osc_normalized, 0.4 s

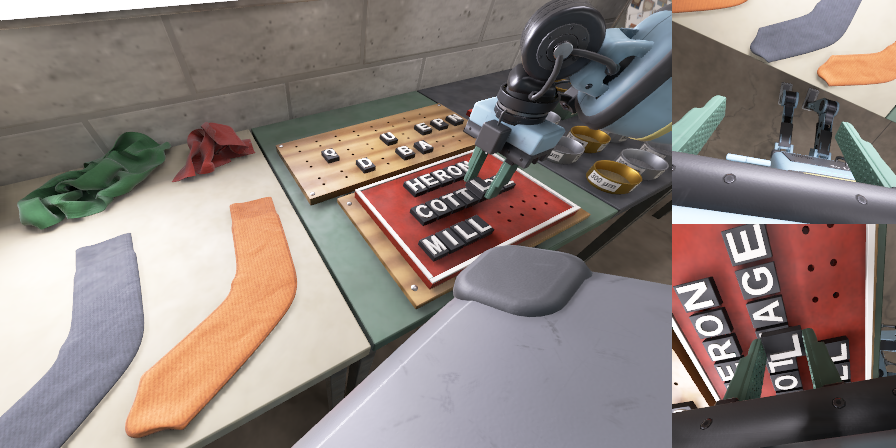R 347 -466 875, 1 0 -100, -98 19 -1, 37. L 378 210 1134, 0 0 -100, 0 -100 0, 110. Base. Head -38 48. Camera 216 -48 1170, 53 -41 -74, -61 -79 0

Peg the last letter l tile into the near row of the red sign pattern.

[-0.290, -0.083, -0.073, 0.003, 0.000, -0.006, 0.51, 0.000, 0.000, 0.000, 0.000, 0.000, 0.000, -1.00, 0.000, 0.000, 0.000, 0.000, 0.000]
